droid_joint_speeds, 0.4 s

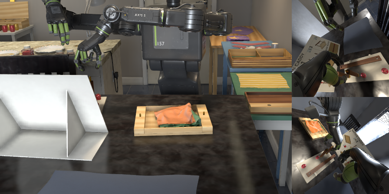R joints 120 85 -85 104 111 -87 -13, 388 -385 1198, 1 0 -100, 79 62 0, 42, tips 15 19 124, 24 75 125, 6 76 125, -10 40 66, -21 39 60. L joints 102 -13 -86 69 83 -62 29, 444 -255 1106, 1 0 -100, -55 84 0, 40, tips 15 -19 125, 24 -74 126, 6 -74 125, -10 -40 66, -21 -39 60. Torso joints 448. Base. Camera 1694 336 1482, -90 -26 -35, -27 96 -4

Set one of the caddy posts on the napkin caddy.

[0.00, 0.00, 0.00, 0.01, 0.00, 0.00, 0.01, 0.56, 0.000, 0.000, 0.000, 0.000, 0.000, 0.000, 0.000, 0.000, 0.000, 0.000, 0.000, 0.000, 0.000, 0.000, 0.000, -0.21, 0.01, -0.15, 0.07, -0.20, 0.15, 0.09, 0.58, 0.000, 0.000, 0.000, 0.000, 0.000, 0.000, 0.000, 0.000, 0.000, 0.000, 0.000, 0.000, 0.000, 0.000, 0.000, 0.000, 0.000, 0.000, 0.000]
